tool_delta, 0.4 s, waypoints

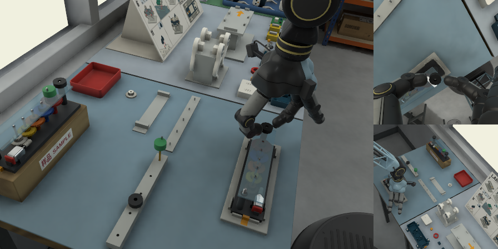R 202 435 496, 0 100 0, 87 0 49, 33, tips 0 -29 158, 30 125 157, 0 27 160, -30 121 160. Camera 502, 5 66 75, 100 -8 0

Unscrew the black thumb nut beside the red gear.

R499500500500501555489t500501500i500499501m500491500r500504496
